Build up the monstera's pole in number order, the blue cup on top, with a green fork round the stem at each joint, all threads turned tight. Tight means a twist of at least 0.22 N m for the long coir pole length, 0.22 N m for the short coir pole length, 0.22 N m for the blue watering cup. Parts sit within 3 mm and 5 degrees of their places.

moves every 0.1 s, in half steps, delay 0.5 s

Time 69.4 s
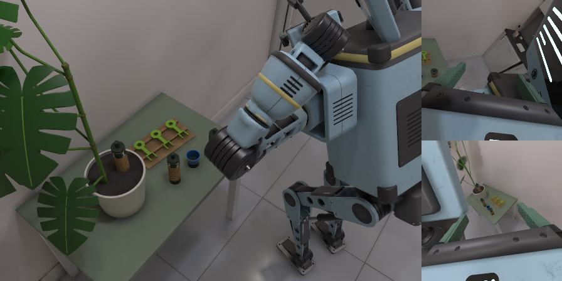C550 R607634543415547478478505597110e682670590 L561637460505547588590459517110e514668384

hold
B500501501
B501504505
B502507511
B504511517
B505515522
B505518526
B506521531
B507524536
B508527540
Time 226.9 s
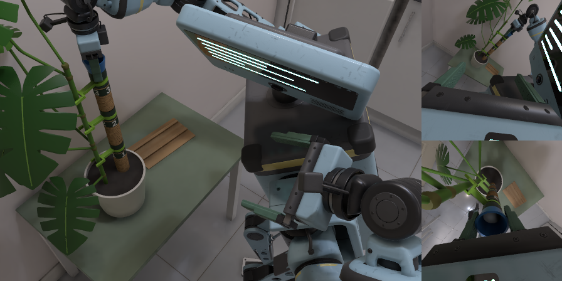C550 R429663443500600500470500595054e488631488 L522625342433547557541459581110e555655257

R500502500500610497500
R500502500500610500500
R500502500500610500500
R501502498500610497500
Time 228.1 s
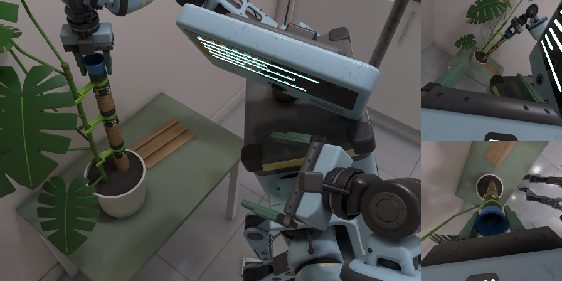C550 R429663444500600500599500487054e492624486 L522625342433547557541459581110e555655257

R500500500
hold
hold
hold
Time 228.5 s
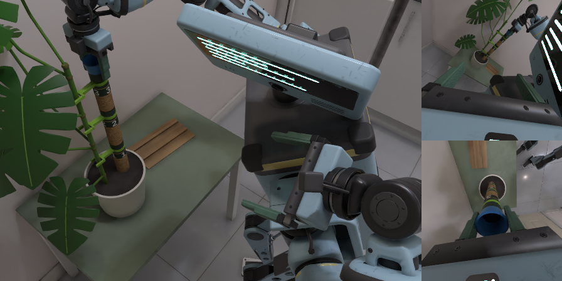C550 R429663443499600500581501442061e493622486 L522625342433547557541459581110e555655257

hold
R500500500500454500500
R500500500500408500500
R499500502500392500500
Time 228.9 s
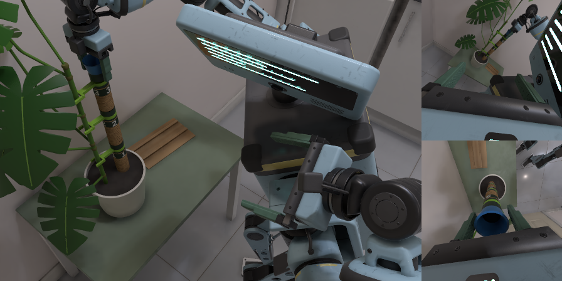C550 R429663443499600500582500442068e493622486 L522625342433547557541459581110e555655257

R499500502502390501500
R500502500502390501500
R500500500502390501500
R500500500499392502500e495508504
R500500500499390502500
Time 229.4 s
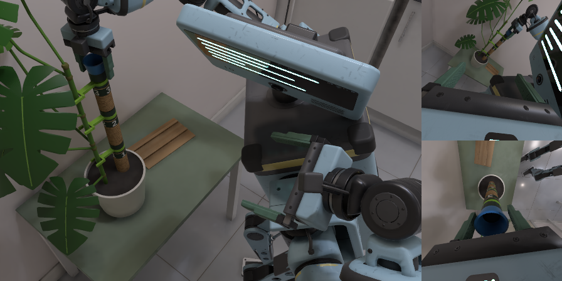C550 R429663443500600500598500483068e492625486 L522625342433547557541459581110e555655257

R500500500502390501500
R500500500502390501500
R500500500500390500500
R500500500500398500500
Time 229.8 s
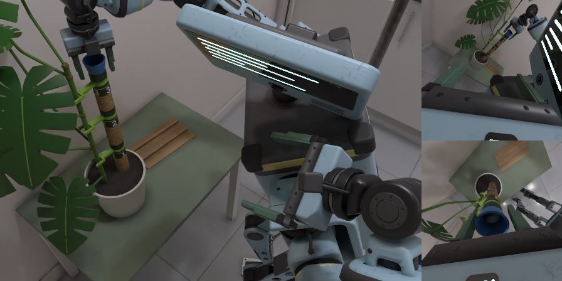C550 R429663443500600500579500561068e490627487 L522625342433547557541459581110e555655257

R500500500499436502500
R500500500500478503500
hold
R500500500500500500484
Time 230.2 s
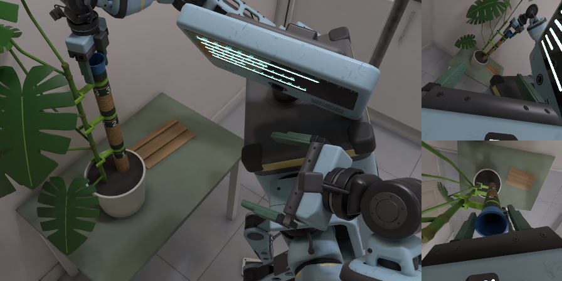C550 R429663443500600500508500600068e489630488 L522625342433547557541459581110e555655257

hold
hold
hold
R499500502500510500495
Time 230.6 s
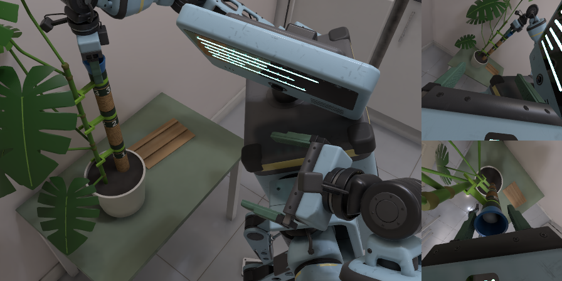C550 R429663443499600500469500595068e488631488 L522625342433547557541459581110e555655257

R499500502500548497500
R499500502500588497500e506486495
R499502502500606500500
R499502502500610500500
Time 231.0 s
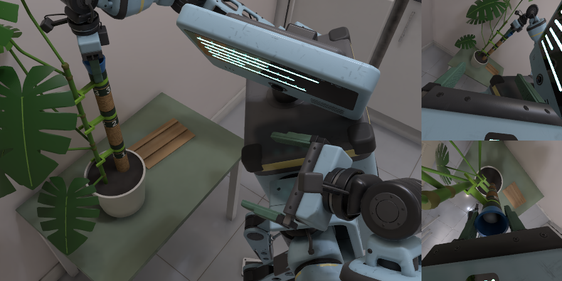C550 R429663443499600500469500595055e488631488 L522625342433547557541459581110e555655257

R499502502498610499500
R500502500498610499500
R500502500498610499500
R500502500498610499500
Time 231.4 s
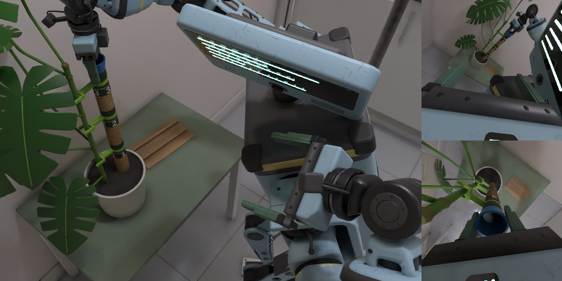C550 R429663443500600500514500599054e489629488 L522625342433547557541459581110e555655257

R500502500500612497500
R500502500500612497500e510482493
R500502500500610497500
R500502500500602497500
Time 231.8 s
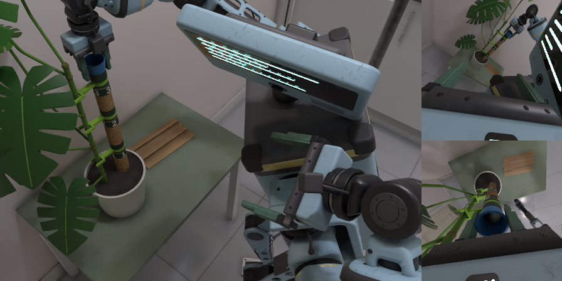C550 R429663443500600500582500557054e491627487 L522625342433547557541459581110e555655257

R500502500500562497500
R500500500498524499514
hold
hold
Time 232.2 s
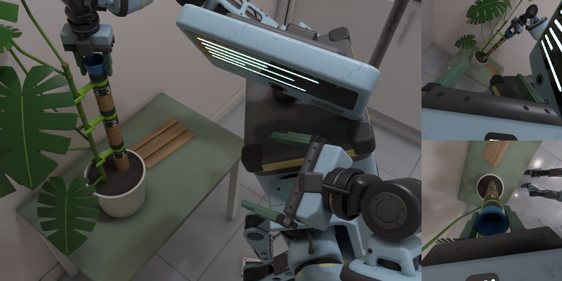C550 R429664443499600500597501477054e493623486 L522625342433547557541459581110e555655257

hold
R500500500500492500500
R500500500502454501500
R500500500502412501500
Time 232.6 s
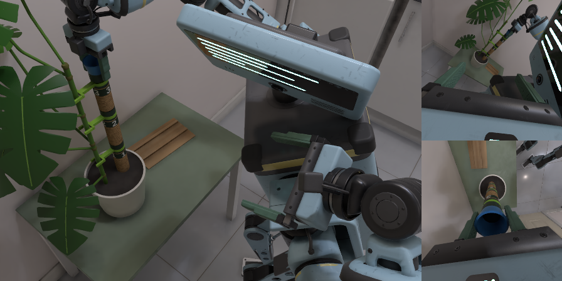C550 R429664443499600500581500441068e493622486 L522625342433547557541459581110e555655257

R500502500500392500500
R499500502500390500500
R499500502502390501500
R500500500500390503500
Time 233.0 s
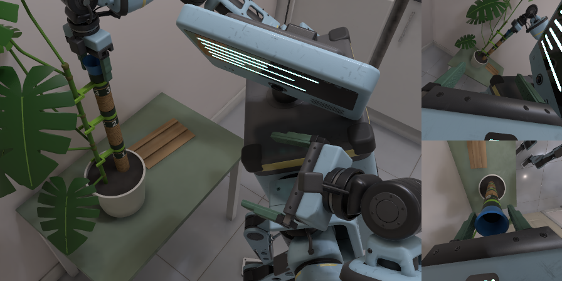C550 R429664443500600500585500447068e493623486 L522625342433547557541459581110e555655257

R501500498502392501500e498508503
R500500500502390501500
R500500500500388500500
R499502502500390500500
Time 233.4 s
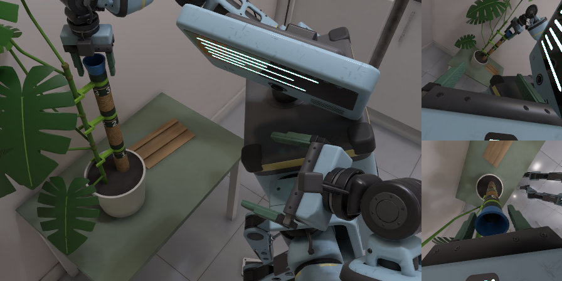C550 R429664444500600500597500524068e491627487 L522625342433547557541459581110e555655257

R500500500499392502500
R500500500502398501500
R500500500502436501500
R500500500500478500500
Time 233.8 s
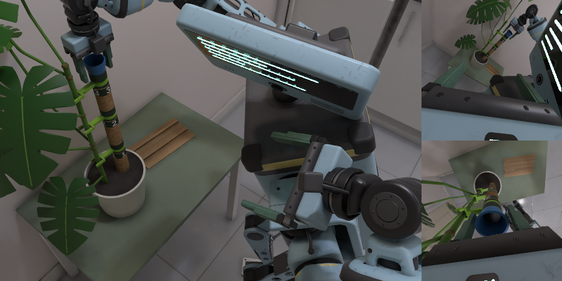C550 R429664443500600500548500588068e489629488 L522625342433547557541459581110e555655257

hold
R500500500500500500483
hold
hold
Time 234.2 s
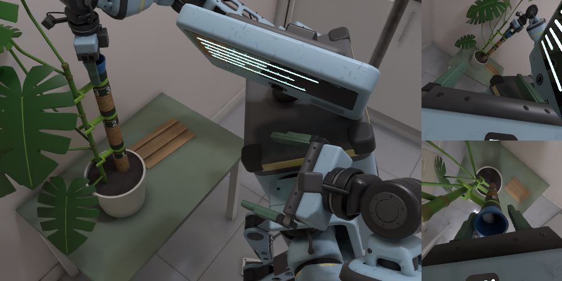C550 R429664444500600500474500596068e488632488 L522625342433547557541459581110e555655257

hold
hold
R499500502500502500494
hold
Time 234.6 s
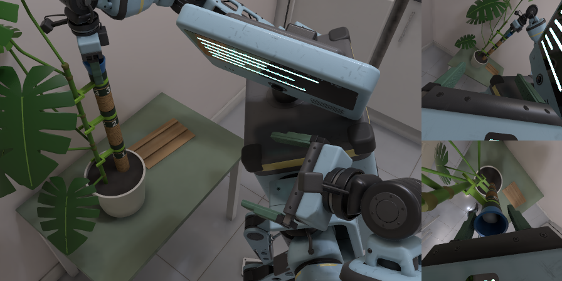C550 R429664443500600500469500595056e488632488 L522625342433547557541459581110e555655257

hold
R499500502500546500500e506490499
R499500502498592499500
R500500500498610499500
R500500500498612499500
R500500500498610499500
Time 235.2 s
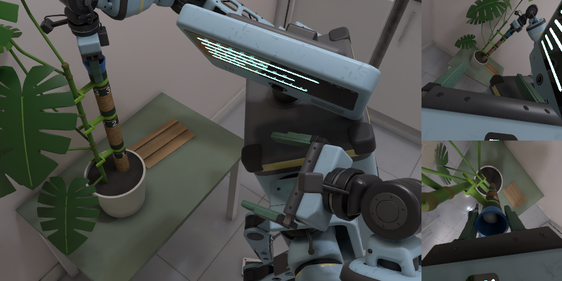C550 R429664443500600500470500595055e488632488 L522625342433547557541459581110e555655257

R500500500498608499500
R500500500498610499500e510482497
R500500500498612499500
R500500500500610500500
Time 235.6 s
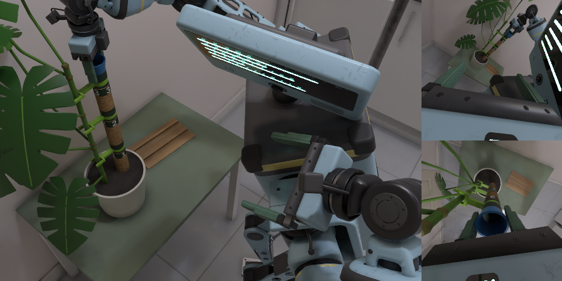C550 R429664443500600500534500594055e490629488 L522625342433547557541459581110e555655257

R500500500500610500500
R500500500498608499500
R500500500498602499500
R500500500498564499500
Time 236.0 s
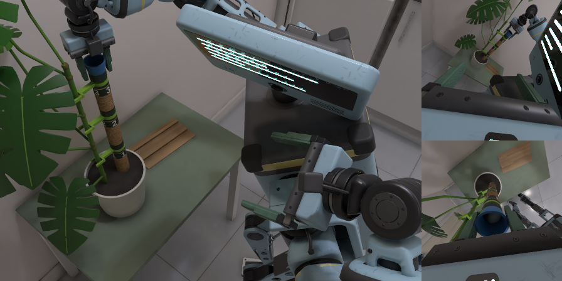C550 R429664443500600500592500538055e491626487 L522625342433547557541459581110e555655257

R500500500500524497513
hold
hold
hold
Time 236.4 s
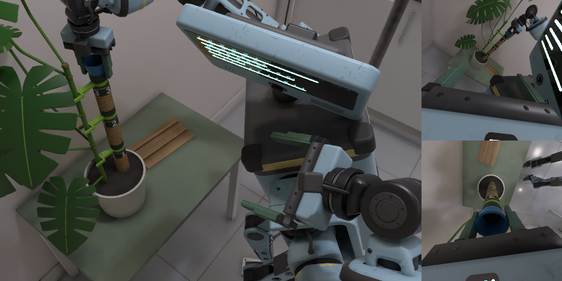C550 R429664444499600500591501459055e493623486 L522625342433547557541459581110e555655257

R500500500500492500500
R500500500499454502500
R500500500499412502500
R500500500502394501500
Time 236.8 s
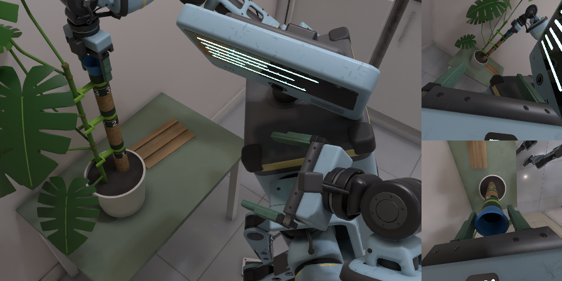C550 R429664444500600500581500442068e493623486 L522625342433547557541459581110e555655257

R500500500502390501500
R500500500502390501500e495510504
R500500500500390500500
R500500500500390500500
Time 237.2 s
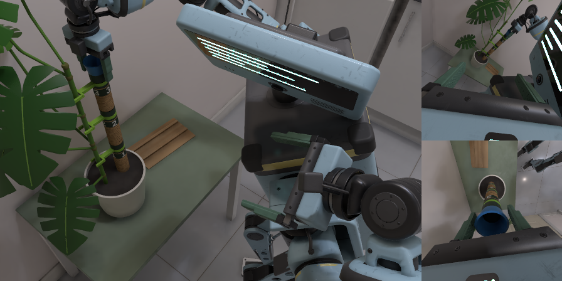C550 R429664443500600499593500463068e492624487 L522625342433547557541459581110e555655257

R499502502500390503500
R500500500500390503500
R500498500500392500500
R500500500500390500500e496508499
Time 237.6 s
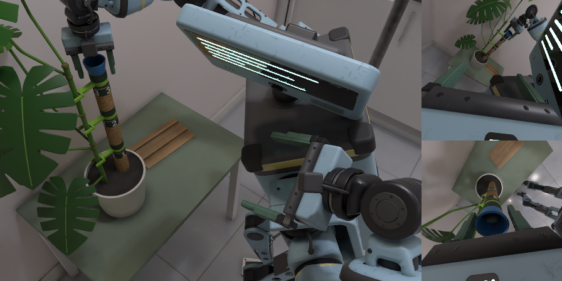C550 R429664444500600500590500543068e490627487 L522625342433547557541459581110e555655257

R500502500502396501500
R500500500502436501500
R500498500500478500500
hold
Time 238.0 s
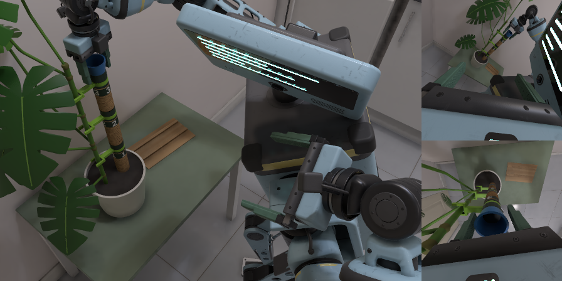C550 R429664444500600500529500596068e489630488 L522625342433547557541459581110e555655257

R500500500500500500483
hold
hold
hold
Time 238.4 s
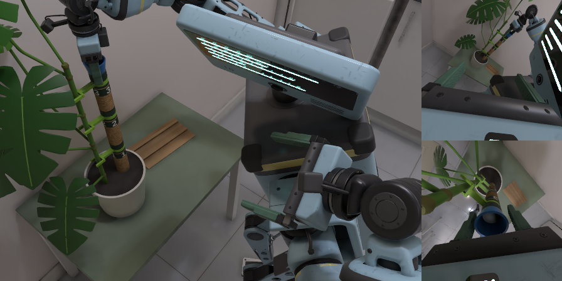C550 R429664444500600500470500595068e488631488 L522625342433547557541459581110e555655257

R499500502500508500500
R499500502500546500495
R500502500498588499500
R500502500498608499500
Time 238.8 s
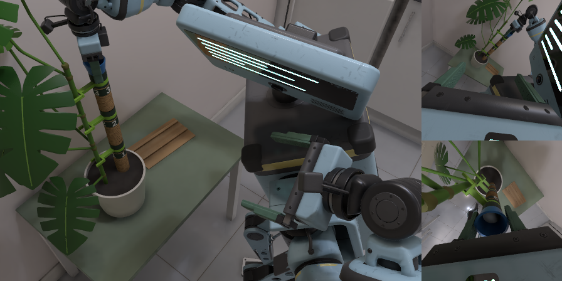C550 R429664443500600500470500595055e488631488 L522625342433547557541459581110e555655257

R500502500498610499500
R500502500498610499500e508484499
R500502500498610499500
R500502500498610499500
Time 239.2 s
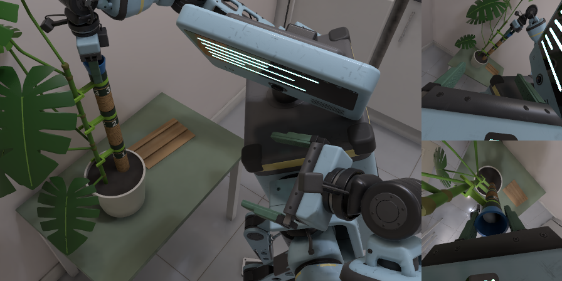C550 R429664443500600500493500600055e489630488 L522625342433547557541459581110e555655257

R500502500498610499500
R500502500500610500500
R500502500500610500500
R500502500498610499500
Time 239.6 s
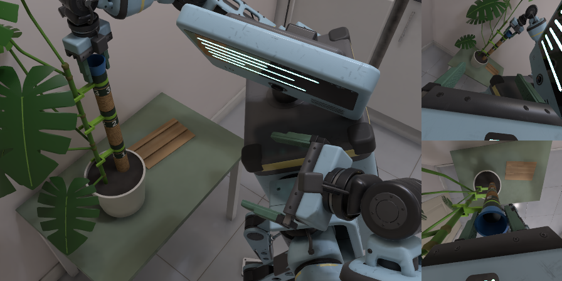C550 R429664443500600500569500573055e490627488 L522625342433547557541459581110e555655257

R500502500500602497500
R500502500500564497500
R500502500498524499513
hold
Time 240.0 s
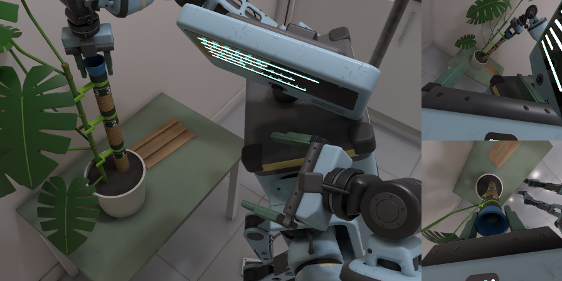C550 R429664443500600500600500498055e492625487 L522625342433547557541459581110e555655257

hold
R500498500
hold
hold
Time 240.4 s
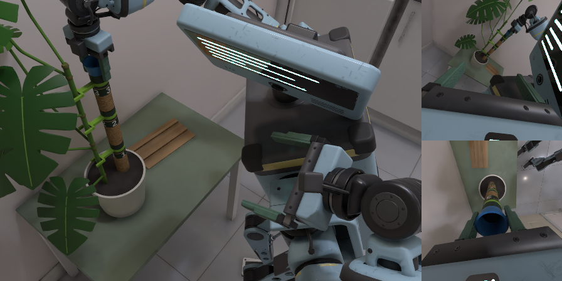C550 R429664444499600500582501442055e493623486 L522625342433547557541459581110e555655257

hold
R500500500502456501500e500498497
R500500500502412501500
R500500500500398500500
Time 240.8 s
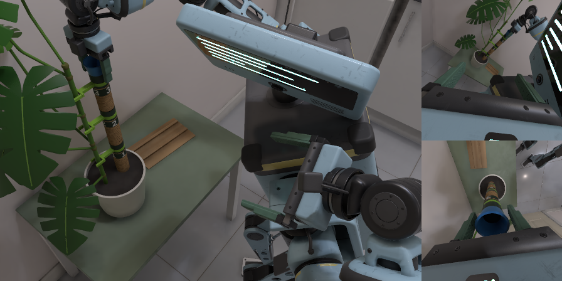C550 R429665444500600500581500442068e493623487 L522625342433547557541459581110e555655257

R499500502500398500500
R499500502502398501500
R500500500500396503500
R501500498500396500500
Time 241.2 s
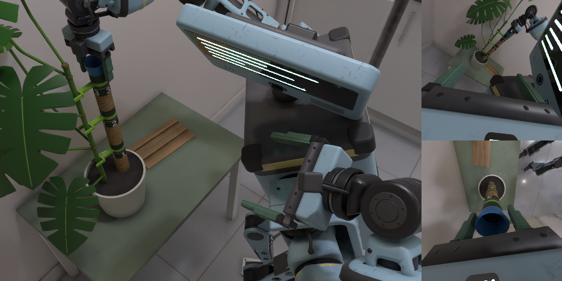C550 R429665443500600500596500470068e492624486 L522625342433547557541459581110e555655257

R500500500500396500500
R500500500500398503500
R499500502500404503500
R500500500500440500500
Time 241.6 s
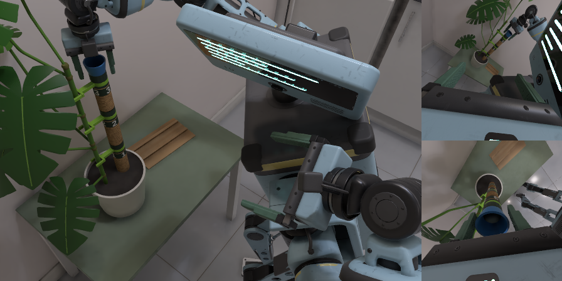C550 R429665444500600500589500546068e491627488 L522625342433547557541459581110e555655257

hold
R500500500500498500500
R500500500500500500484
hold
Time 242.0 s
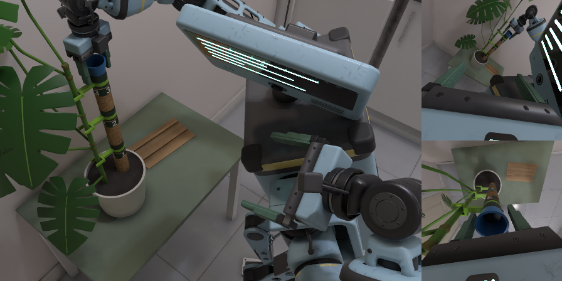C550 R429664444499600500532500595068e489630489 L522625342433547557541459581110e555655257

hold
R500500500500500500496
hold
hold
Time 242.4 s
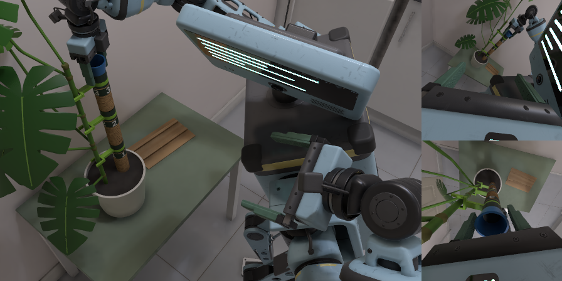C550 R429665443500600500524500597061e489631488 L522625342433547557541459581110e555655257

R500500500500508500500e506494502
R500500500500544500500e506490499
R500500500500582500500
R500500500500598500500
R500500500498602499500
R500500500500604497500
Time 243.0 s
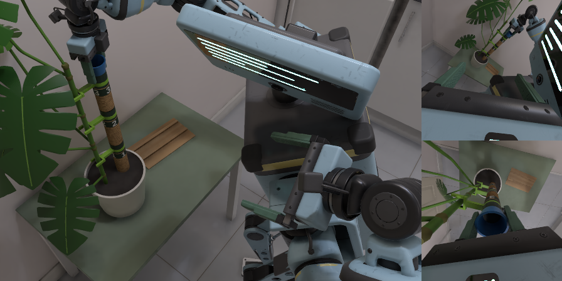C550 R429665443500600500526500597054e489630488 L522625342433547557541459581110e555655257

R500500500500604497500
R500502500500604497500e507484493
R500502500500602497500
R500502500500604497500
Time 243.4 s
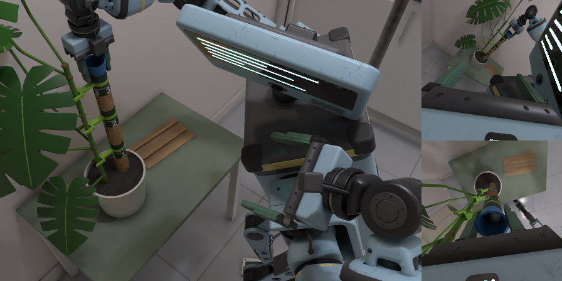C550 R429665444500600500581500558054e490628488 L522625342433547557541459581110e555655257

R500502500500596497500
R500500500500564500500
hold
R500500500500506500494
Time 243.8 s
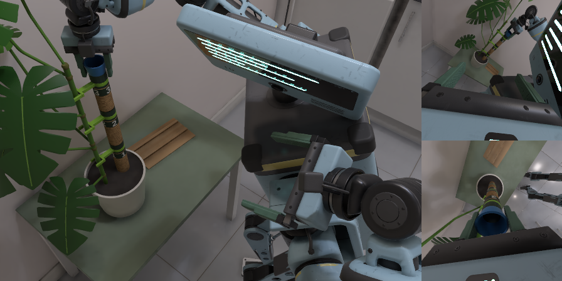C550 R429665444500600500599500485054e492625487 L522625342433547557541459581110e555655257

hold
hold
hold
hold
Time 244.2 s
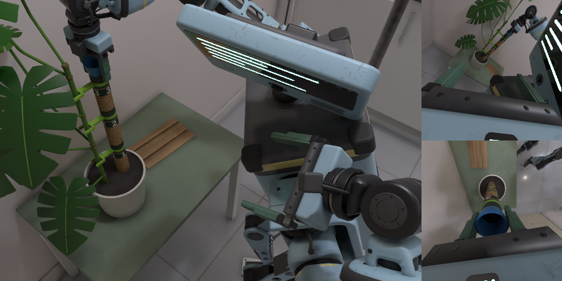C550 R429665443500600500582500442054e493623486 L522625342433547557541459581110e555655257

hold
hold
R500500500500500500516
hold
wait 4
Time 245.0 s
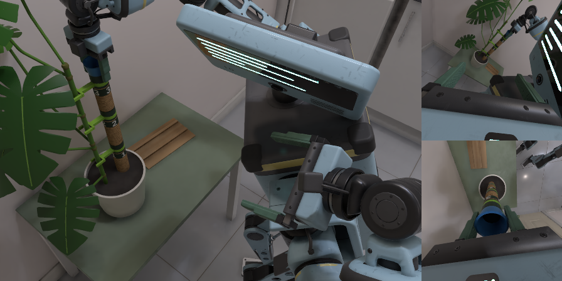C550 R429665443500600500581500442057e493623486 L522625342433547557541459581110e555655257

R500500500500454500500
R500500500500408500500
R499500502502392501500
R499500502502392501500
R500500500500390500500e496508502
R500500500500398500500
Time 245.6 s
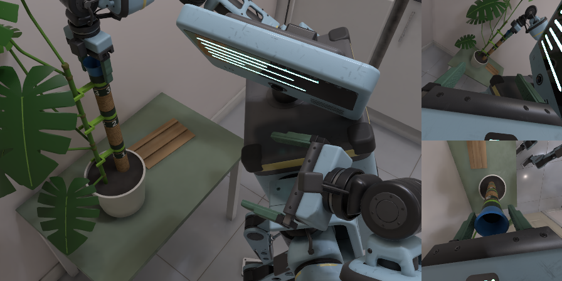C550 R429665443500600500584500445070e492624487 L522625342433547557541459581110e555655257

R500500500499438502500
R500500500500476500500
hold
R500500500500500500481
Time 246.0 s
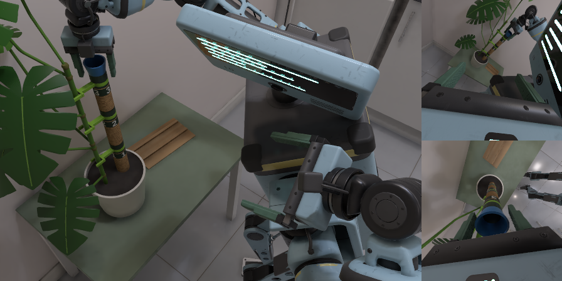C550 R429665444500600500597500523070e491627488 L522625342433547557541459581110e555655257

hold
R500500500
R500500500500502500493
R500500500500508500500
